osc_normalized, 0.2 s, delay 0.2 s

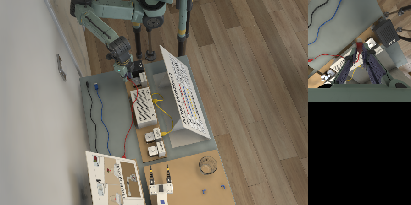R 588 -42 171, 0 1 -100, -97 23 0, 15. Base. Camera 1286 298 1504, -40 -12 -91, -24 97 -2

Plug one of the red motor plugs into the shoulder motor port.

[-0.186, 0.188, -0.129, 0.046, 0.011, 0.358, 1.00, 0.000, 0.000, 0.000]
